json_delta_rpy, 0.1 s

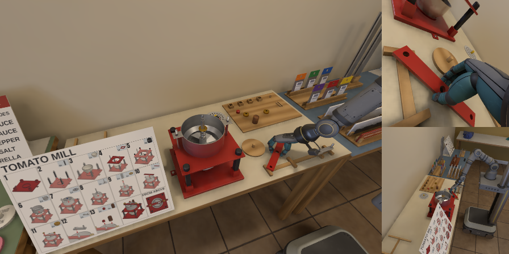R 461 255 795, 0 8 -100, 78 62 5, 24, tips 13 18 105, 17 55 105, 4 55 105. Base. Camera 98 709 1409, 71 -18 -68, -30 -95 -6

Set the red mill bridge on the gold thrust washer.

{"arm": {"grip": 0.11}}
